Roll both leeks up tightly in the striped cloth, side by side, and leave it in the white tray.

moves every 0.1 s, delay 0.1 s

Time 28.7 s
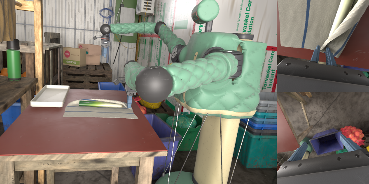C514 R432542702500600499474501597110e549472749 L494595538500600500482500598020e517534414

L501493500
L501485500
L499473500e496482503
L493464502
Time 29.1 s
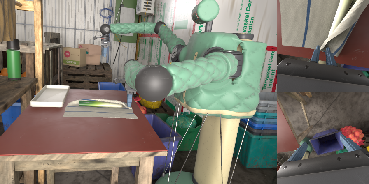C514 R432542702500600499474501597110e549472749 L494593538500600500482500598020e516533414

L478469507
L462482513500500500503
L452493516
L449499517
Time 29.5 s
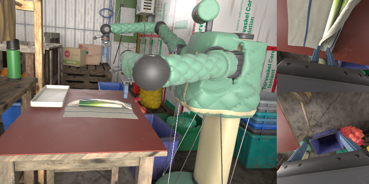C514 R432542702500600499474501597110e549472749 L485581541500600500482500598020e512525418

L451501516
L450500516
L451500516e480498528
L450500516e480500530
